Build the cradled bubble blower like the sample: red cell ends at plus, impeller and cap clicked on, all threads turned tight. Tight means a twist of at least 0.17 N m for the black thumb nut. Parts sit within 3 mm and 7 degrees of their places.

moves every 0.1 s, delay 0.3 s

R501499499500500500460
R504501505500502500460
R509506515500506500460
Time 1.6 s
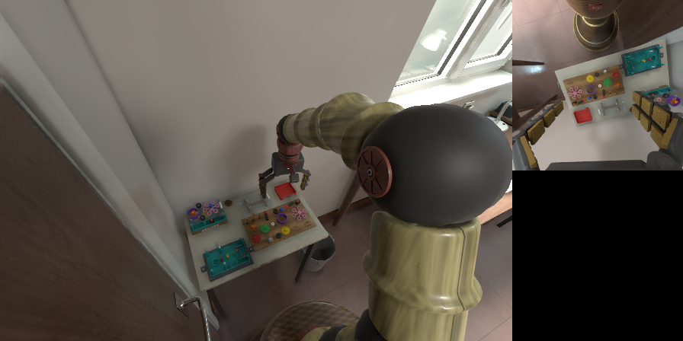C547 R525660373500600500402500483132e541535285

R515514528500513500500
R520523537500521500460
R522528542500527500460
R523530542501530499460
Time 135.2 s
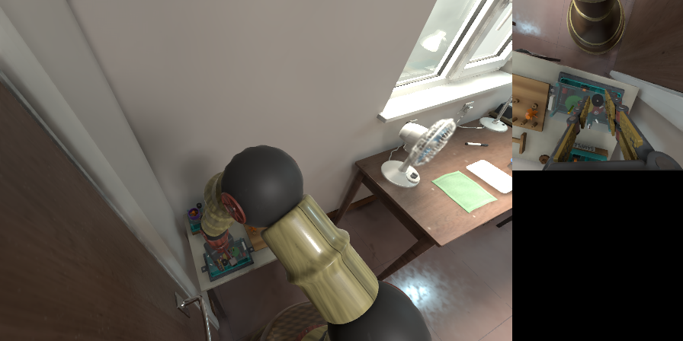C547 R470718332500600500432500427032e505557297

R501498500499445501500
R500498500500446501500
R501498499500446500500
R501498498500445500500
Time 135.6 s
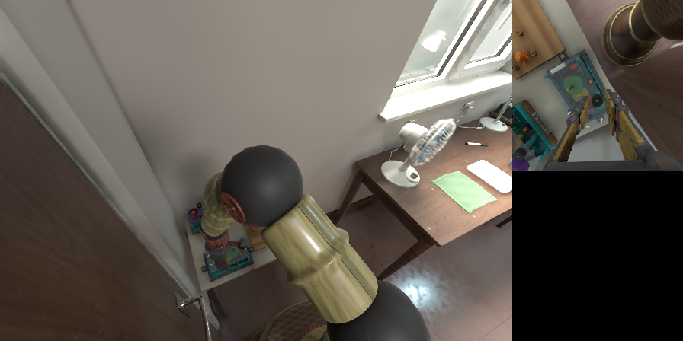C547 R470718332500600500515500401032e505557297

R501499499500445500500
R501499499500445501500
R501498499500449501481
R501498499500468500500
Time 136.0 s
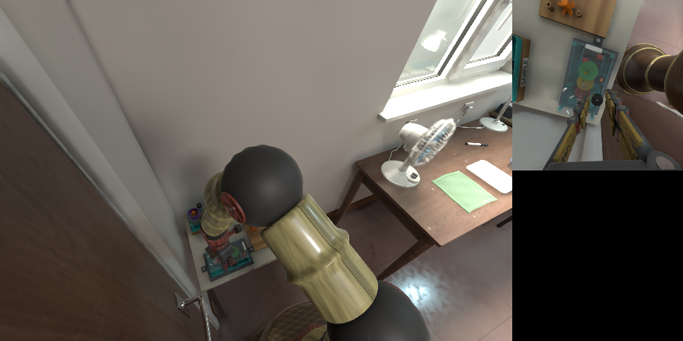C547 R470718332500600500575500434032e505557297

R501498499500488500500
R501499499500498500500
hold
hold
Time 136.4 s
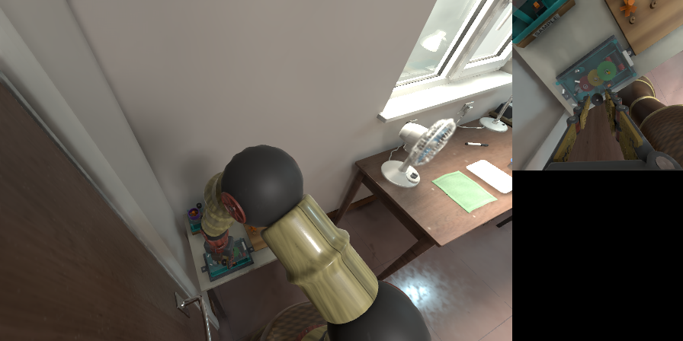C547 R470719332500600500599500486029e505557297

hold
hold
hold
hold
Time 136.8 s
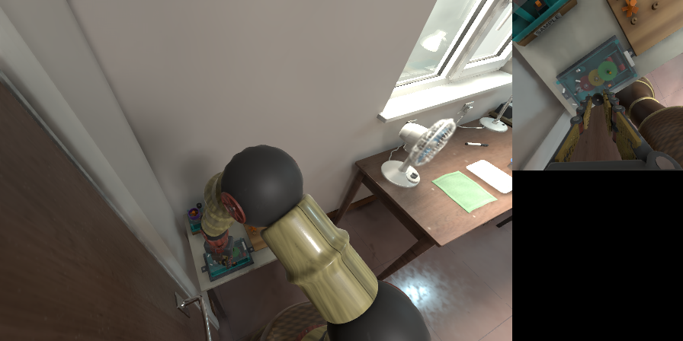C547 R470719332500600500599500486023e505557297

R501498499500504500500
R501499499500522500500
R501499499500542500500
R501499499500552500500
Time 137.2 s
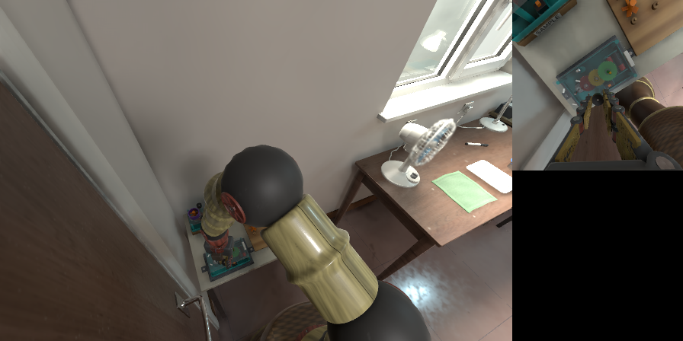C547 R470718332500600500599500484022e505557297

R502499499500554500500
R502499499500555500500
R502499499500555500500
R502499499500555499500
